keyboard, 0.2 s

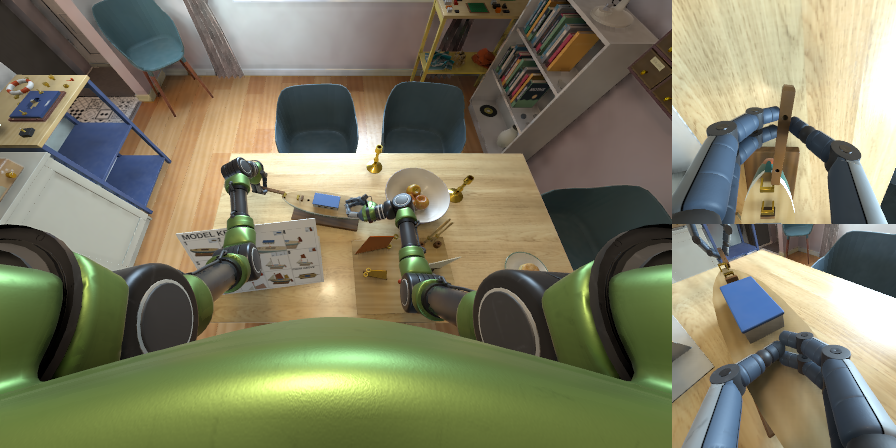R 56 839 465, -66 50 56, 64 -1 77, 0, tips 0 -7 144, 12 4 146, -12 1 142. L -320 844 553, 0 100 4, 23 -4 97, 6, tips 0 11 145, 12 -11 146, -12 -12 146. Base. Head 0 66. Camera 1732, 0 91 41, 100 0 0

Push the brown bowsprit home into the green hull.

L> a6 w2 x6
